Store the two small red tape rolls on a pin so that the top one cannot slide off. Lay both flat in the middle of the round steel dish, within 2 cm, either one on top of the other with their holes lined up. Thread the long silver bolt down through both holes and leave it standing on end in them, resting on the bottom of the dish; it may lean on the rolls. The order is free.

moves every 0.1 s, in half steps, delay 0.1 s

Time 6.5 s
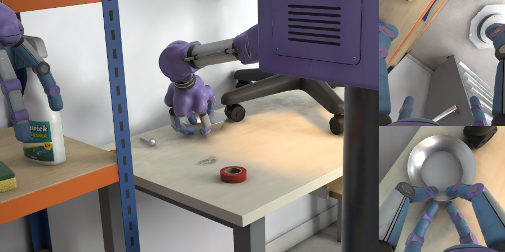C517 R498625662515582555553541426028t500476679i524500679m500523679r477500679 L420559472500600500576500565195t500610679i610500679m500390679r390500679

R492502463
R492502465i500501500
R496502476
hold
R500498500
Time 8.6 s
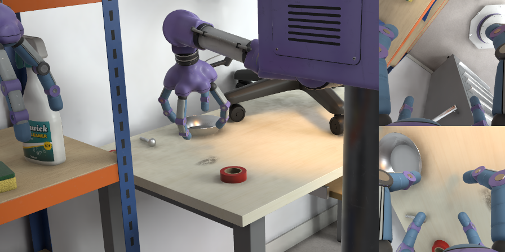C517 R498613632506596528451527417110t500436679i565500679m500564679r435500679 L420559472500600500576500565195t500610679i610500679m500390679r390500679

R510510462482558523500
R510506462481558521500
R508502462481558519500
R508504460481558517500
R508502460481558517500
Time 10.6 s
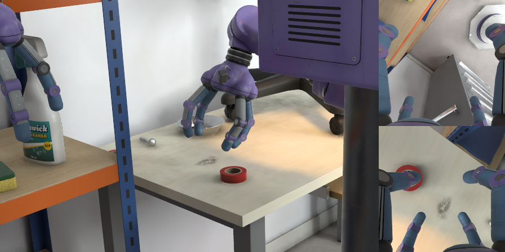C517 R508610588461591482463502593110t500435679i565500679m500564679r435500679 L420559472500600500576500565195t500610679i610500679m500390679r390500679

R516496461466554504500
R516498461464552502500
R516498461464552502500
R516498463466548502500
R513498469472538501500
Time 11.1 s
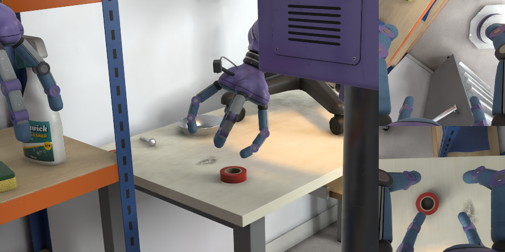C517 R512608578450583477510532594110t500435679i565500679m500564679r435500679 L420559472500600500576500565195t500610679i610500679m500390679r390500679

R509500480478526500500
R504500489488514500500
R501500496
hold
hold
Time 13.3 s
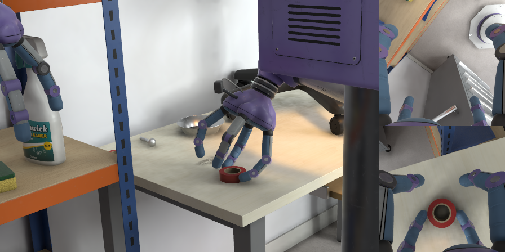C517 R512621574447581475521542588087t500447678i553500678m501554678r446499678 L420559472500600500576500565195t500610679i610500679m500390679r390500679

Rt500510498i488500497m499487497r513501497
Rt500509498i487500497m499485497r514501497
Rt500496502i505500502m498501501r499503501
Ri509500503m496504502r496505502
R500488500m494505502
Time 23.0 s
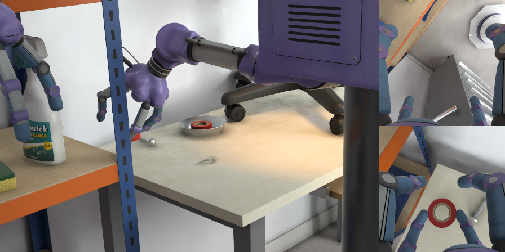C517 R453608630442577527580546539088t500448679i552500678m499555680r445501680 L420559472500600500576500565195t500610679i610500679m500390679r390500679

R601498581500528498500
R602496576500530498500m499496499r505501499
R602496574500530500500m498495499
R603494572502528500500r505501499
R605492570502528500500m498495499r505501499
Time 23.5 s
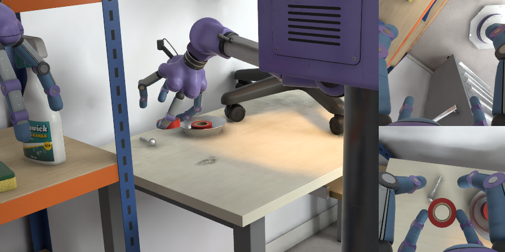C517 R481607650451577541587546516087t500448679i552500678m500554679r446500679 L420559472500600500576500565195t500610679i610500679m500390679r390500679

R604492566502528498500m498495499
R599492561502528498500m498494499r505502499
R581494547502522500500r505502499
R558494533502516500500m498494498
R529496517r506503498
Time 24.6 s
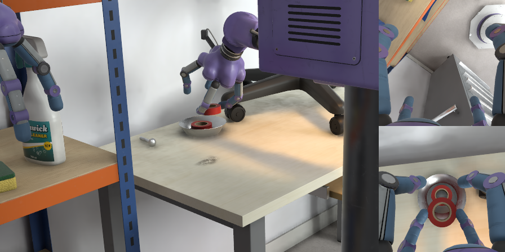C517 R505605666462577552589546497085t500448679i552500678m501552679r448499679 L420559472500600500576500565195t500610679i610500679m500390679r390500679

R475520533
R470524539m495495499r506505499
R473528535
R481530521
R491528510m495495499
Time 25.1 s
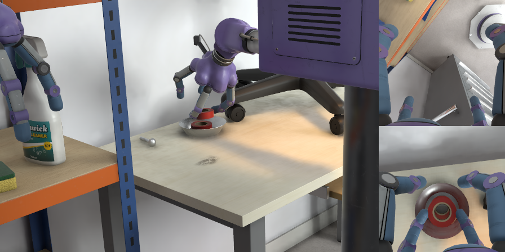C517 R499612674462577551589546497086t500448679i552500678m501553679r447500679 L420559472500600500576500565195t500610679i610500679m500390679r390500679

R499522504
R500514502
R500506500m495494499
hold
Rm494494499
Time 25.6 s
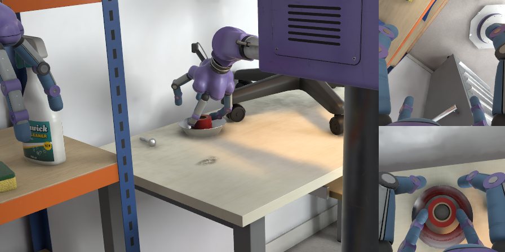C517 R498616675462577552589546497086t500448679i552500678m501553679r447500679 L420559472500600500576500565195t500610679i610500679m500390679r390500679

Rr507505499
Rt500494500i506500500m494501499r500505499
Rt500490500i510500500m494506499r495505499
Rm494507499r494505499
Rm496507499r494504500
Rm498505499r495502500
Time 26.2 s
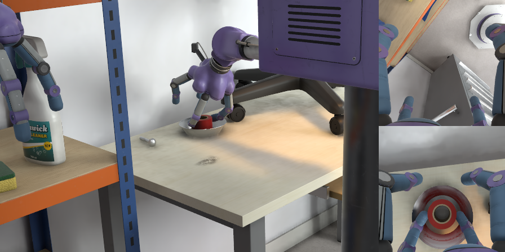C517 R498616675462577552589546497102t500438679i561500678m496560678r441503678 L420559472500600500576500565195t500610679i610500679m500390679r390500679

Rm500504500r496501500
R500498500m504501501r498497500
R500484500r499496500
R498470502m504499501
R500458500
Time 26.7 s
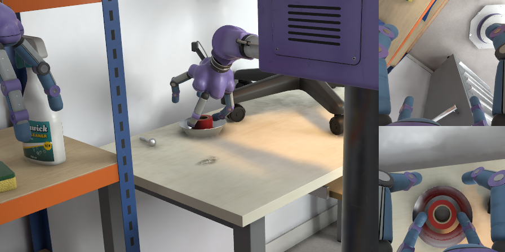C517 R498613675462577552589546497105t500438679i562500678m499563679r438501678 L420559472500600500576500565195t500610679i610500679m500390679r390500679

R502454498
R503458495
R504466497
R502480498
hold
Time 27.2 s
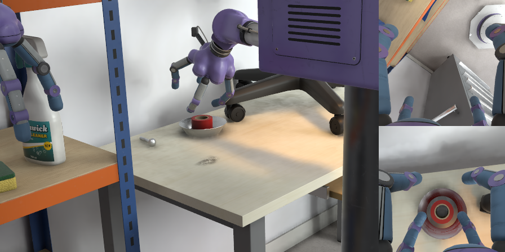C517 R499603674462577552589546497105t500438679i562500678m500562679r438500678 L420559472500600500576500565195t500610679i610500679m500390679r390500679

hold
hold
R493500495503490493500t500512500i489500500m500488500r511500500
R484502490508476485500
R477504484512464476500t500512500i489500501m500488500r511500501
R472506480515454471500t500512500i489500500m500487500r511500500
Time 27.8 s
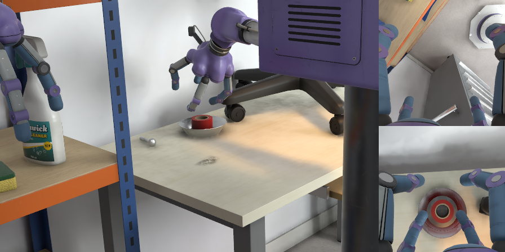C517 R497603673462578550592539509085t500448679i553500678m500553679r447500678 L420559472500600500576500565195t500610679i610500679m500390679r390500679

R470506479517450469500t500512500i489500500m500488500r511500500
R468506477517448469500t500512500i488500500m500487500r512500500
R470506477517448469500t500512500i488500500m500487500r512500500
R470506477515448469500t500507500i488500500m500489500r512500500
R470506479515448469500t500505500i495500500m500494500r505500500
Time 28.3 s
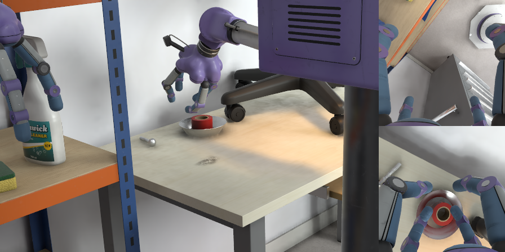C517 R489605666463581545583508555050t500466679i538500679m500535679r462500679 L420559472500600500576500565195t500610679i610500679m500390679r390500679

R472504478517448469500t500503500i495500500m500496499r505500500
R474504476517446469500t500503499i497500499m500495498r503500499
R474506476515446469500t500508496i488500495m500487494r512500495
R474506476515446471500t500503499i496500499m500496499r504500499
R474504476515446471500t500506498i491500497m500492497r509500497
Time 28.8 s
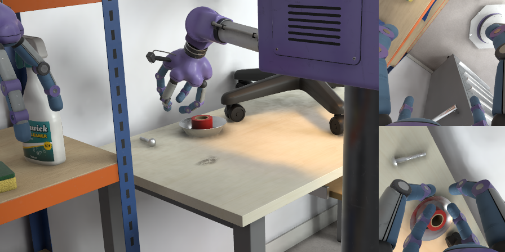C517 R482607660465585540545478586031t500474677i527500677m500524676r473500677 L420559472500600500576500565195t500610679i610500679m500390679r390500679

R476504476515446471500t500508497i489500495m500490495r511500495
R476504478514446471500t500496502i504500502m500506503r496500502
R478504475514446471500m500510504
R478504477516446473500
R480508475514446473500
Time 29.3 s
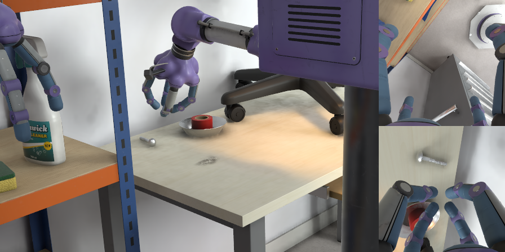C517 R476608654469588536491460591035t500472678i527500678m500526678r473500678 L420559472500600500576500565195t500610679i610500679m500390679r390500679

R480506475514446473500
R480504477514444471500
R482506475514444471500
R484506474514444473500
R486510474512446474500
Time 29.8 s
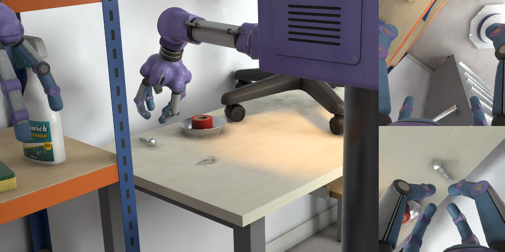C517 R471610647474591533439458567039t500470679i529500679m500529679r471500679 L420559472500600500576500565195t500610679i610500679m500390679r390500679

R486510474512446474500
R486510476512448474500
R490512479509458478500
R491508485506470487500
R497506492503484493500
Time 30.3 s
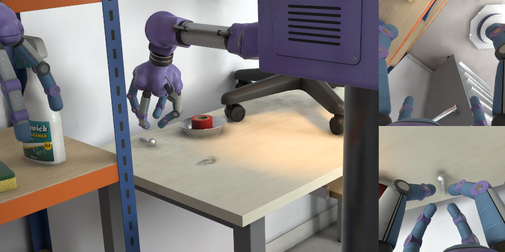C517 R467612641480593532409470529039t500470679i529500679m500529679r471500679 L420559472500600500576500565195t500610679i610500679m500390679r390500679

hold
hold
R500522502
R498544502500502500500
R498552500
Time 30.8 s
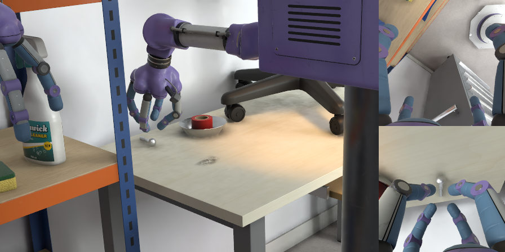C517 R467616640480593531407472524039t500470679i529500679m500529679r471500679 L420559472500600500576500565195t500610679i610500679m500390679r390500679

R498544500
R500540500
R500532502
R500516500
hold
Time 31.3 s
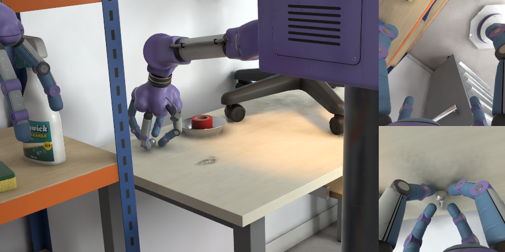C517 R467626641480593532407472525038t500472678i529500679m500529679r471500679 L420559472500600500576500565195t500610679i610500679m500390679r390500679

hold
hold
Rt500502501i496500500m500496500r504500500
hold
Rt500503501i495500500m500495500r505500500
Rt500503501i495500500m500495500r505500500
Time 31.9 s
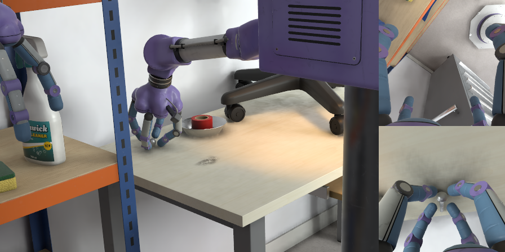C517 R467626641480593532407472525031t500476678i526500679m500526679r474500679 L420559472500600500576500565195t500610679i610500679m500390679r390500679

Rt500503501i495500500m500495500r505500500
Rt500503501i495500500m500495500r505500500
Rt500503501i495500500m500495500r505500500
Rt500504501i495500500m500495500r505500500
Rt500504500i495500500m500495500r505500500
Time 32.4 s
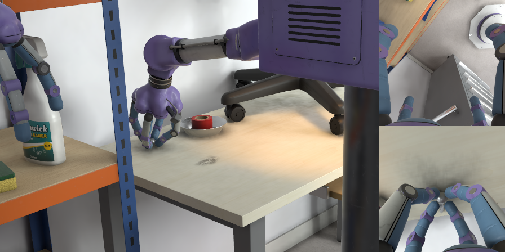C517 R467626641480593532407472525018t500482679i520500679m500520679r480500679 L420559472500600500576500565195t500610679i610500679m500390679r390500679

Rt500505500i495500500m500495500r505500500
Rt500499500i494500500m500499500r505500500
Rt500501500i498500499m500497499r502500499
Rt500506496i490500494m501489494r510499494
Rt500512493i483500489m501481489r517499489
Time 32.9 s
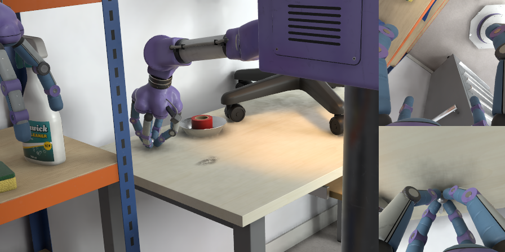C517 R467626640480593532407472525014t500484679i516500680m499517680r484500680 L420559472500600500576500565195t500610679i610500679m500390679r390500679

Rt500515491i478500486m501477485r521499486
Ri480501487m501478486
R498490500r520500487
R498472500i482502489
R500450500
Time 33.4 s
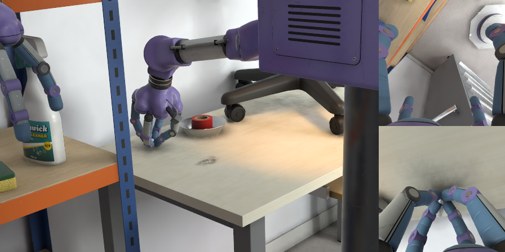C517 R467625641480593532407472525010t500486678i513499677m499515679r486500678 L420559472500600500576500565195t500610679i610500679m500390679r390500679

R504430497
R509430503505492493500
R518448509513476482500
R525468516520464472500
R529484517523458468500
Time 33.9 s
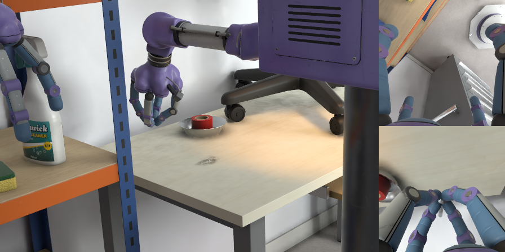C517 R470610642484592535403478512010t500486678i513499677m499515679r486500678 L420559472500600500576500565195t500610679i610500679m500390679r390500679

R530490519523456466500
R530494519522456464500
R530492521524458464500
R528490522524458464500i483503490
R528490522522458464500
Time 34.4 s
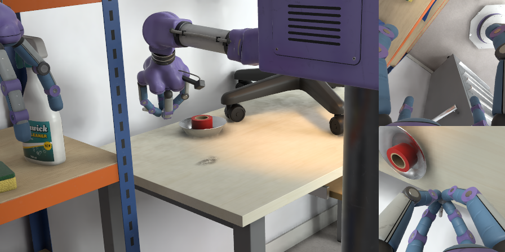C517 R478607648495586550405511472010t500486678i513499678m499515679r486500678 L420559472500600500576500565195t500610679i610500679m500390679r390500679

R528490522522458462500
R528488522522458462500
R528488520522460460500
R528486520522460460500
R528486520520460460500
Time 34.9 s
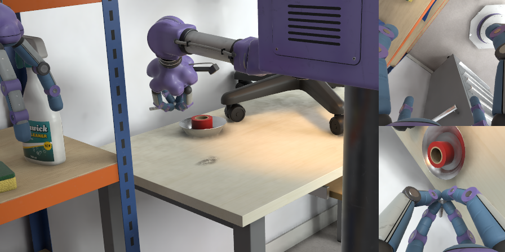C517 R486604654502575566432549445010t500486678i513499678m499515679r486500678 L420559472500600500576500565195t500610679i610500679m500390679r390500679

R528486520520460460500i483504489
R526486520521462458500
R523488518521462458500
R521486517521462458500
R523486516521462456500
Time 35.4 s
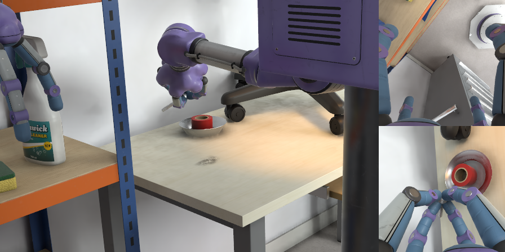C517 R492600660501562579478577440010t500486678i513499677m499515679r486500678 L420559472500600500576500565195t500610679i610500679m500390679r390500679

R523488514521464456500
R523490514521464456500i483505490r520499487
R520490513521464456500
R520492511521466456500
R520494511523466456500
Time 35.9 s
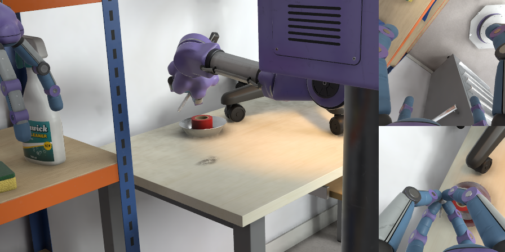C517 R498596664495546588530585457010t500486678i513499678m499515679r486500678 L420559472500600500576500565195t500610679i610500679m500390679r390500679

R520498509523466456500
R517502507521468456500
R515502506518474461500
R511502502515480469500
R506500501509486482500
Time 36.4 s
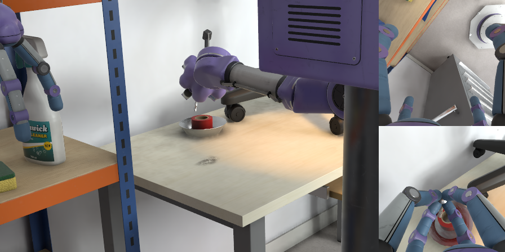C517 R502595666485533593569571485010t500486678i513500678m499515679r486500678 L420559472500600500576500565195t500610679i610500679m500390679r390500679

R504502499505494493500
hold
R500500500
Rt499514491i484505490m502478486
R500502502500500498500
R499518504500500490500
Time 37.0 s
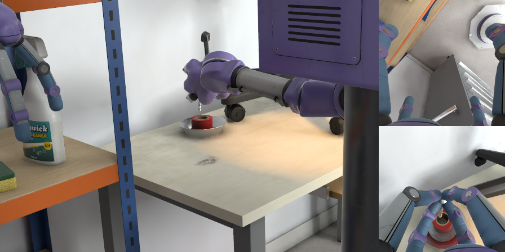C517 R502595666483531594573567491009t500486678i513500678m499515679r486500678 L420559472500600500576500565195t500610679i610500679m500390679r390500679

R497534507501500484500
R497546505502500486500
R498550502
R500542500
R500532500
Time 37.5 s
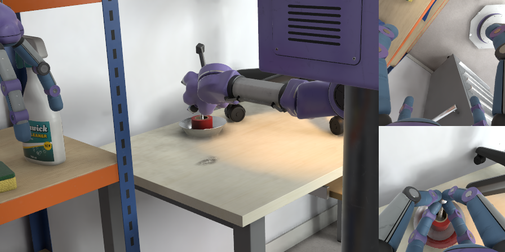C517 R502606667486532594579560491009t500487677i513500678m499515679r486500678 L420559472500600500576500565195t500610679i610500679m500390679r390500679

R500524500
R500520500
R500512500
Rt499514492i484505491r520500487
hold
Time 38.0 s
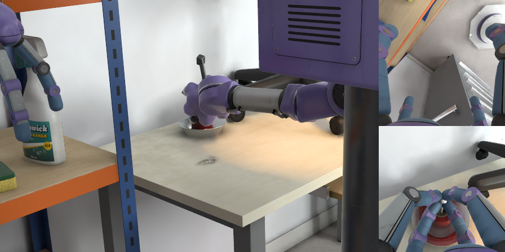C517 R502611667486532594579560491009t500487677i513500678m499515679r486500678 L420559472500600500576500565195t500610679i610500679m500390679r390500679

hold
Rt499507496i492503496m501488494r511500494
Rt500500499i500500499m500499500r500499500
Rt500498500i502500500m500502500r498500500
Rt500496500i504500500m500504500r496500500
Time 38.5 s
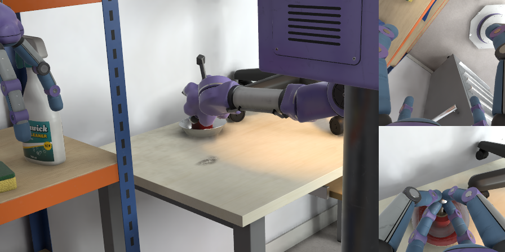C517 R502611667486532594579560491011t500486678i515499678m499516679r485500679 L420559472500600500576500565195t500610679i610500679m500390679r390500679

Rt500491500i509501500m500508499r491500500
Rt500490500i509501500m501509499r491500500
Rt500493501i507500501m501506500
Rm501502501
R501498492t500500501
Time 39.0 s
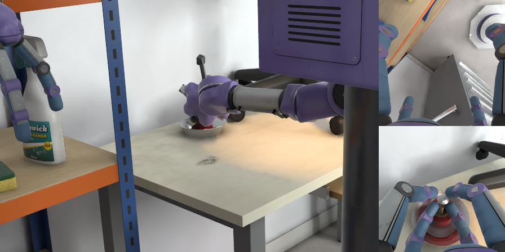C517 R502611667486532594579560491031t500475678i524500678m500525678r476500678 L420559472500600500576500565195t500610679i610500679m500390679r390500679

R503494479
R505490469
R506484464
R514476459
R523466454
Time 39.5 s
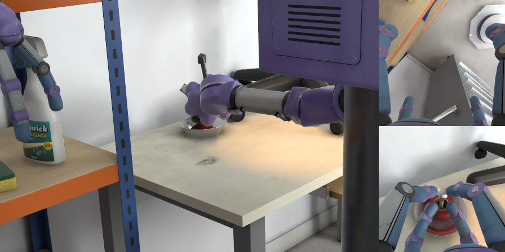C517 R503608660486532594579560491030t500475679i525500679m500525679r475500678 L420559472500600500576500565195t500610679i610500679m500390679r390500679

R540460451
R561458451
R562462459
R550470471
R532482483
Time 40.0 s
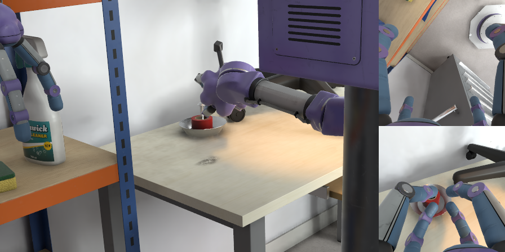C517 R516598648486532594579560492030t500475679i525500679m500525679r475500678 L420559472500600500576500565195t500610679i610500679m500390679r390500679

R515492493
hold
hold
hold
hold
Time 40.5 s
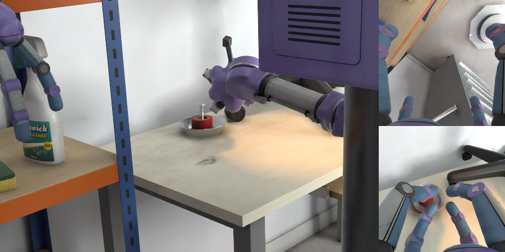C517 R519596647486532594579560492030t500475679i525500679m500525679r475500678 L420559472500600500576500565195t500610679i610500679m500390679r390500679

hold
hold
hold
hold
hold
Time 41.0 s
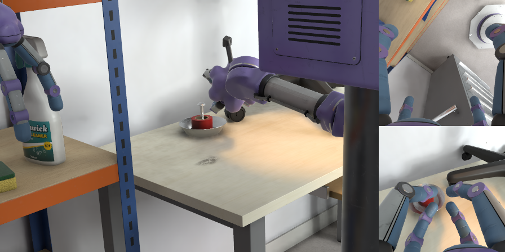C517 R519596647486532594579560491030t500475679i525500679m500525679r475500678 L420559472500600500576500565195t500610679i610500679m500390679r390500679

hold
hold
hold
hold
hold
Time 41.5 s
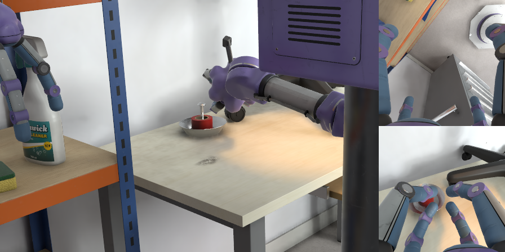C517 R519596647486532594579560491030t500475679i525500679m500525679r475500678 L420559472500600500576500565195t500610679i610500679m500390679r390500679

done
